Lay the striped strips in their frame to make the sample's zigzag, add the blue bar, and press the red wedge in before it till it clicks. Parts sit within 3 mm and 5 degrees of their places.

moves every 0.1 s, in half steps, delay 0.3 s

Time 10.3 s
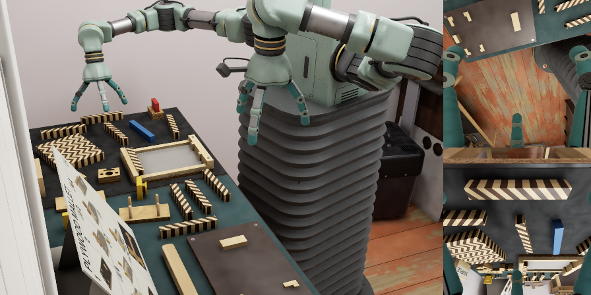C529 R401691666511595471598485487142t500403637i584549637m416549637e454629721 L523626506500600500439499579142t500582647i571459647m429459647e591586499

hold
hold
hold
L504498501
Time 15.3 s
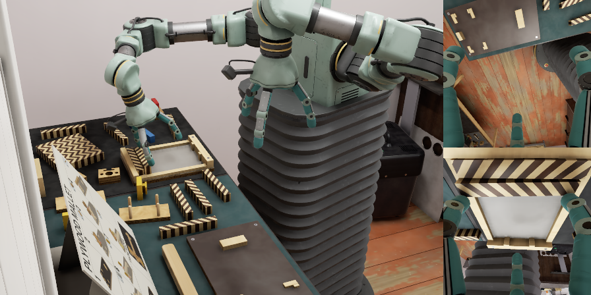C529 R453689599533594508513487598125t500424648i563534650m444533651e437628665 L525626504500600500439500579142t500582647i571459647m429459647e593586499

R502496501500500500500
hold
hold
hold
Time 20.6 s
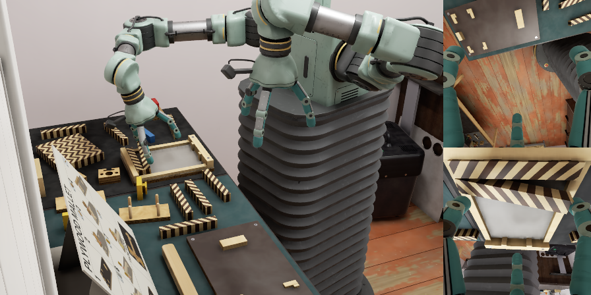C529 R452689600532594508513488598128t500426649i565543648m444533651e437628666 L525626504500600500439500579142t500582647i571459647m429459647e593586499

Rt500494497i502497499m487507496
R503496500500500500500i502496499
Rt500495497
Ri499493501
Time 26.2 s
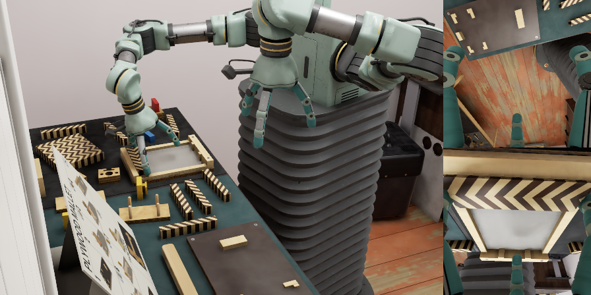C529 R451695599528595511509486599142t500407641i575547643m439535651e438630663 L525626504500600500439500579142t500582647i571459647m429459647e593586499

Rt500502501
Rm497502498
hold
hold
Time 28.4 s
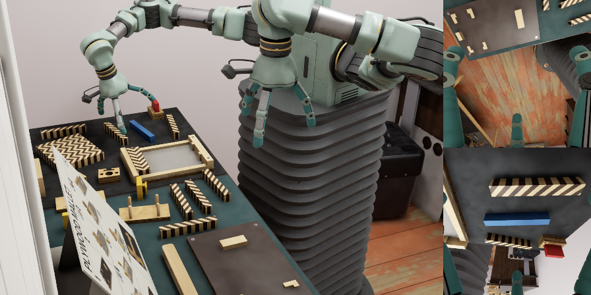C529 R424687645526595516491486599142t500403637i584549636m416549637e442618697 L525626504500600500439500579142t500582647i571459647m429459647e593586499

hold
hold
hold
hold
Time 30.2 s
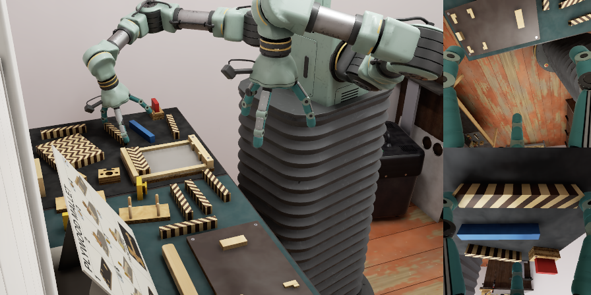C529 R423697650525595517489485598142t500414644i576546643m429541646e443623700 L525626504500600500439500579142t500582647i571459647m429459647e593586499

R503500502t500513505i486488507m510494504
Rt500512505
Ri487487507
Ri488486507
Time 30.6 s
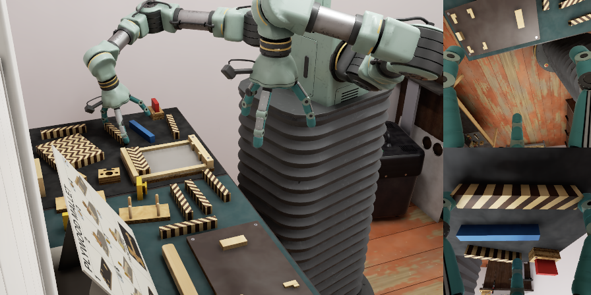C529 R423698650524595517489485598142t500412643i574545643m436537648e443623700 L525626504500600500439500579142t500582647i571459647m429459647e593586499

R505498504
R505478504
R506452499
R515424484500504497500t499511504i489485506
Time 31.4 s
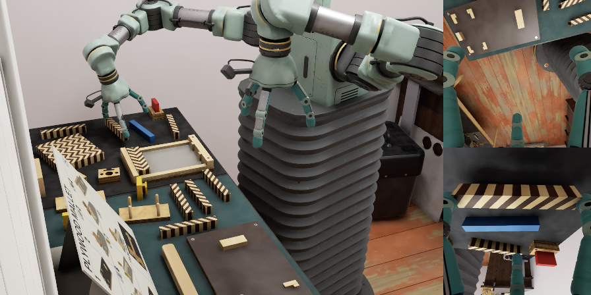C529 R424691650525595517490486598142t500413644i574546644m442533651e443621701 L525626504500600500439500579142t500582647i571459647m429459647e593586499

R585478382498514496500t499512504i491484505
R589488380498514496500t499512505
R589494380498516496500t499512505
R589496380498516496500t499512505
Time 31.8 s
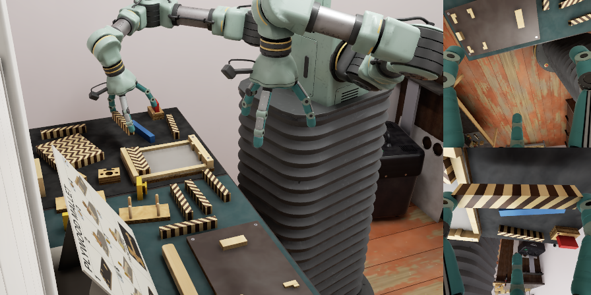C529 R434682636528595515496486599142t500413644i574545644m442533651e441617695 L525626504500600500439500579142t500582647i571459647m429459647e593586499

R588500381497516498500t499512504
R582514389497514498500t498512504
R572532402497514498500t498512504
R552548432t498512504i490485506
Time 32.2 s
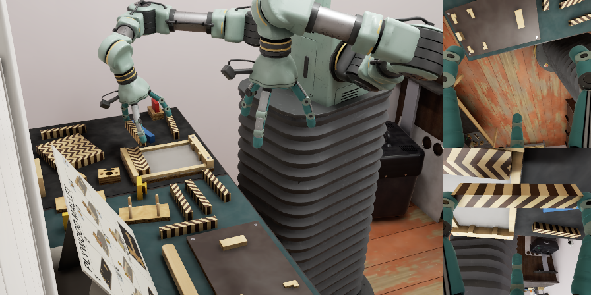C529 R446681617530595512504486599142t500413644i575545644m442533651e438620682 L525626504500600500439500579142t500582647i571459647m429459647e593586499

R532554459497508498500t498512505
R515542484t498512505
Rt498512504
Rt498512504
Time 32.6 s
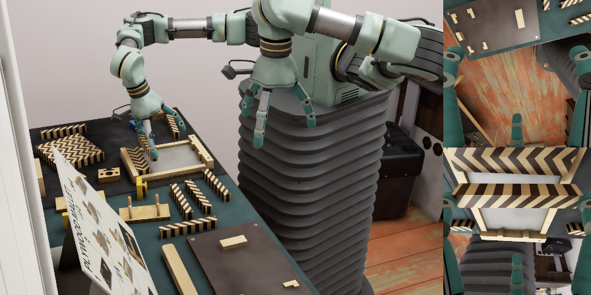C529 R456686602532594509510487599142t500413644i576545644m442533651e437625668 L525626504500600500439500579142t500582647i571459647m429459647e593586499

Rt498512504
Rt498512504
Rt498512504
Rt498512504
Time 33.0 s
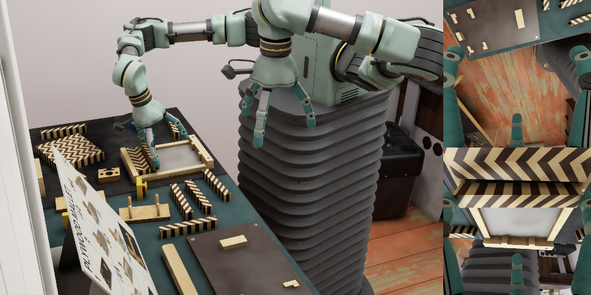C529 R458690601533594507512488599142t500413644i577545643m442533651e437629667 L525626504500600500439500579142t500582647i571459647m429459647e593586499

Rt498512504
R500498503t498512504
R499498504t498512504
Rt498512504
Rt498512504
Rt498512504
Rt498512504
Rt498512504
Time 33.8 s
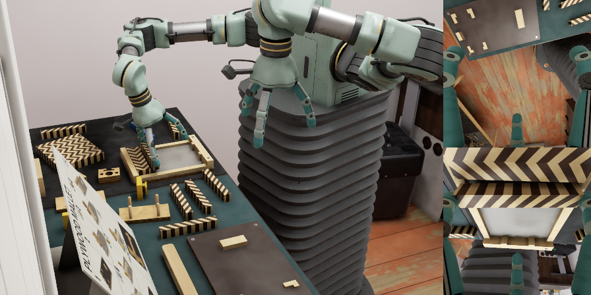C529 R457690601533594507512488599142t500414644i577545643m442533651e437629667 L525626504500600500439500579142t500582647i571459647m429459647e593586499

Rt498512504
R500500500t498512504
R498504496500502500500t498512504
R497508498t498512504
R494506501t498512504
R494506505t499512504
R495506504503500502500t499512504
R497508500506500502500t499506502i494493504
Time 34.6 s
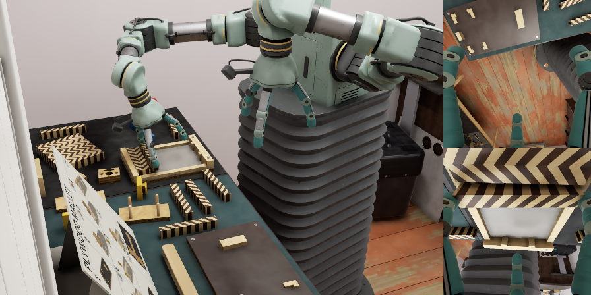C529 R457691601533594507512488599142t500414644i577545643m442533651e437630667 L525626504500600500439500579142t500582647i571459647m429459647e593586499

R498510496508500503500t500501500i500501500
R499508494508500503500t500499500i501501499m499501500
Rt500498499i502501498m497502500
Rt500497499i503501498m496502500
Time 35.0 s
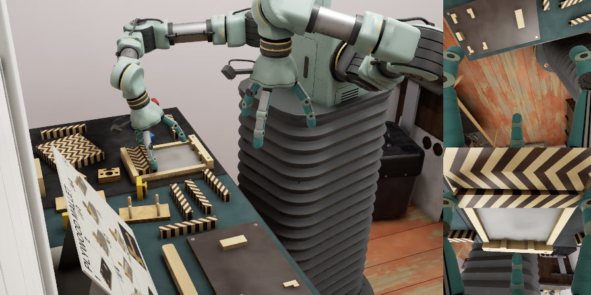C529 R456692601532594508512487598142t500413644i577545643m442533651e437630666 L525626504500600500439500579142t500582647i571459647m429459647e593586499

Rt500493496i507502495m488507495
Rt500491494i508503493m482510490
Rt500495496i504501496m483510490
Ri500499500m487507492
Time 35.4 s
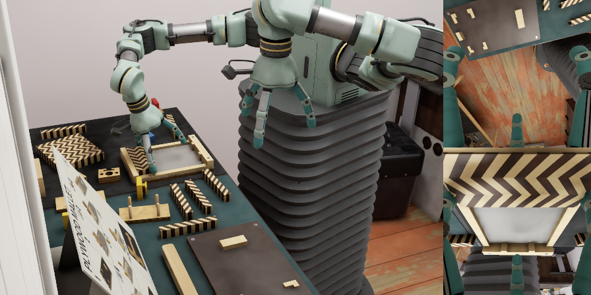C529 R455694600531594511512484598142t500411643i579547641m439535651e437630663 L525626504500600500439500579142t500582647i571459647m429459647e593586499

Ri498499502m493504495
Rt500501500m496502497
hold
hold
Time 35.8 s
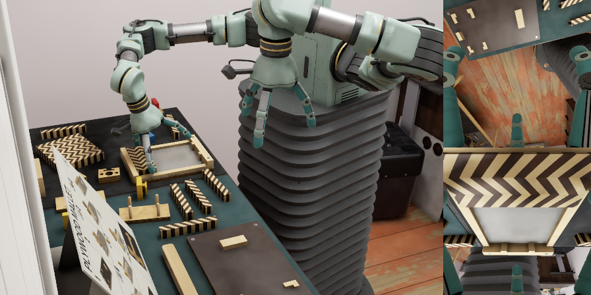C529 R456694600531594512512484598142t500404638i585549637m422545641e437630663 L525626504500600500439500579142t500582647i571459647m429459647e593586499

hold
R502474501t500498499i502501498m498501498
R510450497
R539444479499498502500
R573456460499496502500
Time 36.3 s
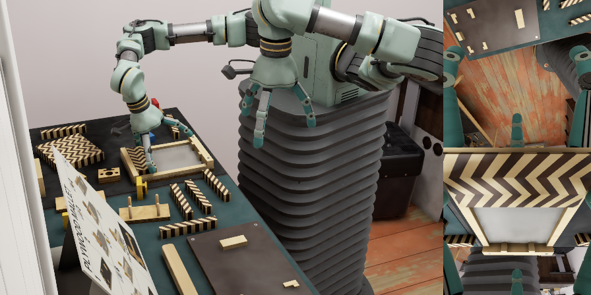C529 R456694600531594512512484598142t500405638i583548638m418547638e437630663 L525626504500600500439500579142t500582647i571459647m429459647e593586499

R602474442499494502500
R617486433499494502500
R623494431499494502500
R625496429499494502500
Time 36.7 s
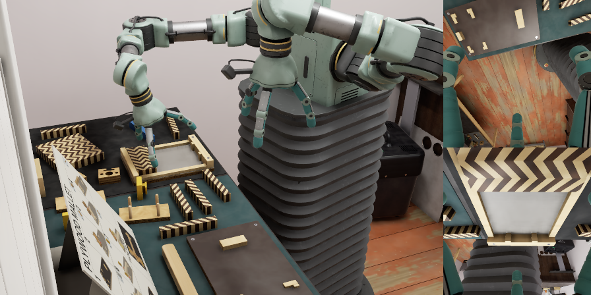C529 R459687598531594511512484598142t500403637i585549636m416548637e437627661 L525626504500600500439500579142t500582647i571459647m429459647e593586499

R625498432499494502500
R625498432500492500500
R622500432
R614504436499494502500
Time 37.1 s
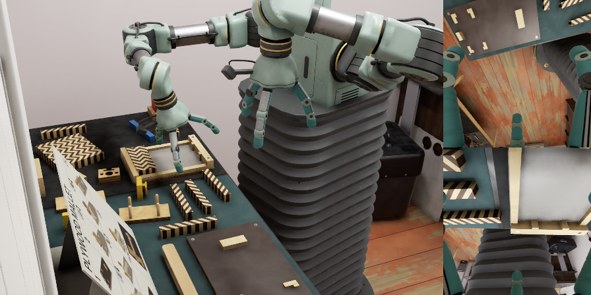C529 R477686587529595512509485598142t500403637i585549636m416548637e440628647 L525626504500600500439500579142t500582647i571459647m429459647e593586499

R592518452499496502500
R566530470499496502500
R538528486
R518518496
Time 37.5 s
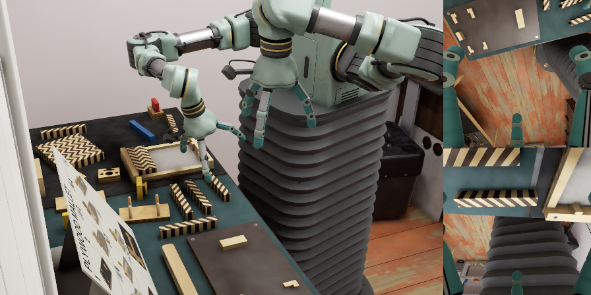C529 R495686576528595514506484599142t500403637i585549636m416548637e446631630 L525626504500600500439500579142t500582647i571459647m429459647e593586499

hold
hold
hold
hold
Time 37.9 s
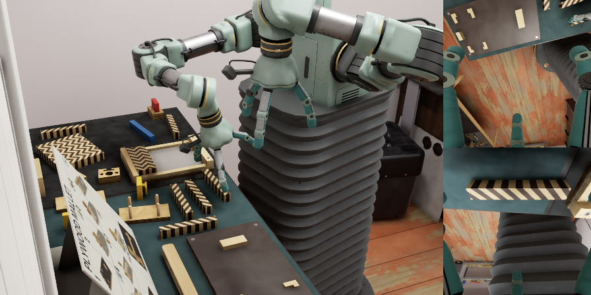C529 R503690571527595514504484599142t500403637i585549636m416548637e450634623 L525626504500600500439500579142t500582647i571459647m429459647e593585499

R506514505
R510530507t500505503i496498503m502499502
R513542510t500513508i489494508m509495507
R513542510t500512508m509495507e506540502
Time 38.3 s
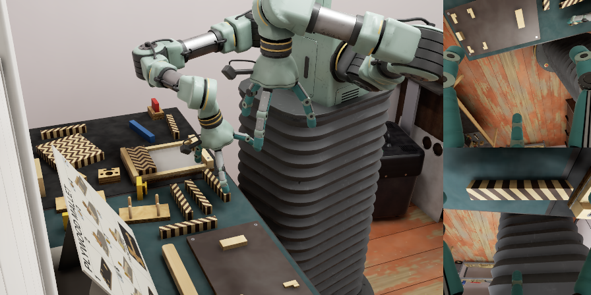C529 R503691571527595514504485599142t500403637i585549636m416548637e450634623 L525626504500600500439500579142t500582647i571459647m429459647e593586499

R510530507t500510506i490494507m509495507
Rt500508503i500499500m509495505
Rt500496497i501499499m510495503
Rt500498499i496495503m501499501
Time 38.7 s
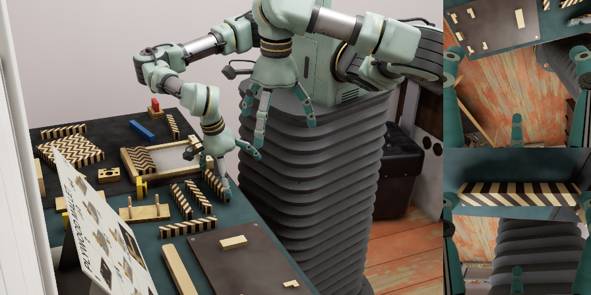C529 R505697572527595514504485599142t500413644i577546642m423544642e451638623 L525626504500600500439500579142t500582647i571459647m429459647e593586499

Rt500502500i489492506m503498501
Rt500509504i485491507m506496503
Rt500510504m509495503
Rt500513506i487489507m509495504
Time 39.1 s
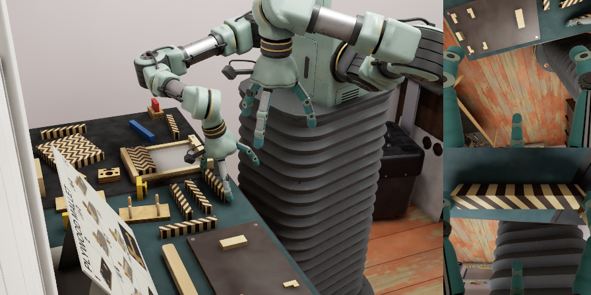C529 R506698572527595514504485599142t500411643i578546642m430540646e451640623 L525626504500600500439500579142t500582647i571459647m429459647e593586499

Rt500513505i489488506
Rt500512505i490487506
R502496504i490486506m502499501
R501474506
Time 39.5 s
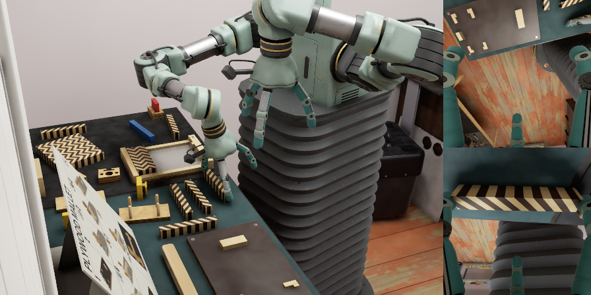C529 R505698572527595513504485599142t500413644i573547644m439535650e451640623 L525626504500600500439500579142t500582647i571459647m429459647e593586499

R497446508
R478416519498502499500t499512504i491485506
R452402534
R420414555498504496500
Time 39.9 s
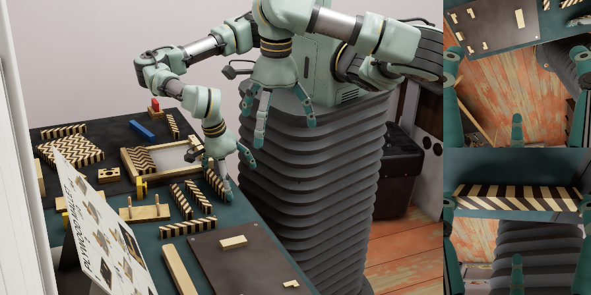C529 R506697572527595514504485599142t500413644i574547644m442534651e451640623 L525626504500600500439500579142t500582647i571459647m429459647e593586499

R396438574498506496500
R380464585498506496500
R372482591498506496500
R370490592498506496500
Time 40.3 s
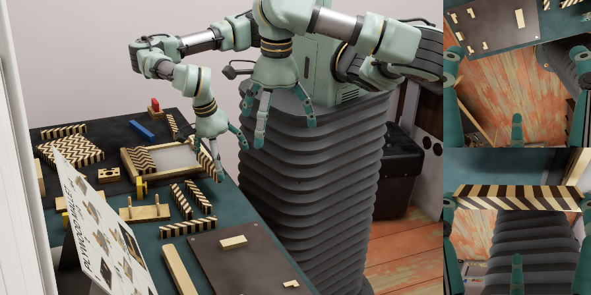C529 R498684577528595512505486599142t500414644i575547643m442534651e447632628 L525626504500600500439500579142t500582647i571459647m429459647e593586499

R370498592498506496500
R376512587497506498500
R388528578497506498500
R418546558
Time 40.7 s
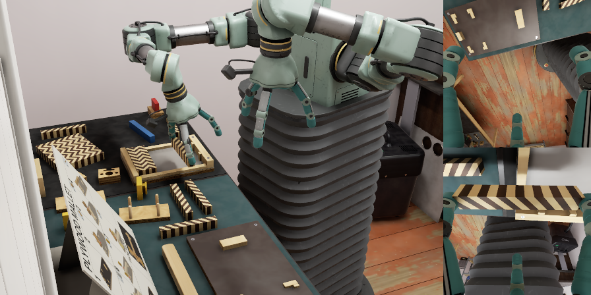C529 R479681590531595510508487599142t500414644i576547643m442534651e439627648 L525626504500600500439500579142t500582647i571459647m429459647e593586499

R452556536500504500500t499511504i490484506
R479546517500502500500t499511504
Rt499511504
Rt499511504
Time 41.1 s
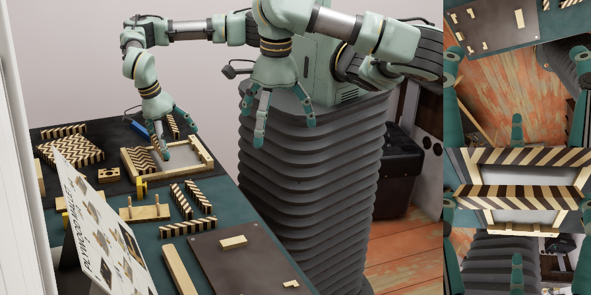C529 R463685601533594508511488599142t500414644i576547643m442534651e437627666 L525626504500600500439500579142t500582647i571459647m429459647e593586499

Rt499512504
Rt499512504
Rt499512504
Rt499512504
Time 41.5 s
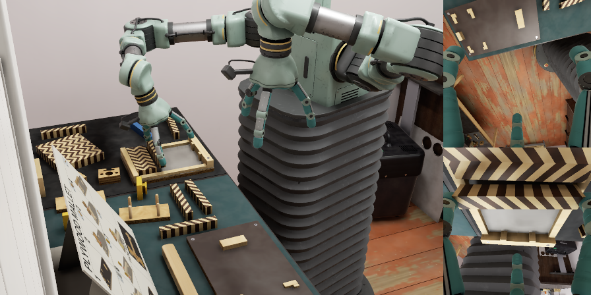C529 R461690603533594508512488599142t500414644i576546643m442534651e437630668 L525626504500600500439500579142t500582647i571459647m429459647e593586499

R498504499t499512504
R495512496t499512504
R493512500t498512504
R492510504t498512504
R494506505502500501500t498512504i490485506
R496508502505500504500t499509503i491491505
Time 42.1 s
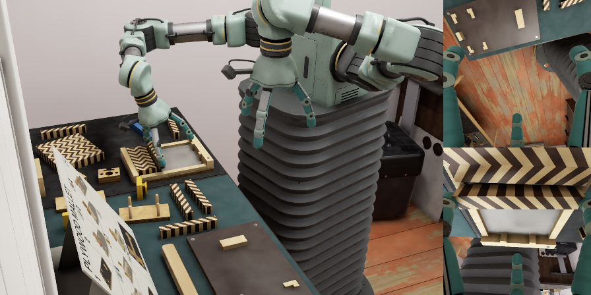C529 R461691602533594508512488599142t500414644i576546643m442534651e437630668 L525626504500600500439500579142t500582647i571459647m429459647e593586499

R497508498506500505500t500503501i497497502
R498510496509500504500t500500501i501501499m499500500
R498506496t500499500i503501499m498501500
Rt500498499i504501498m496502499
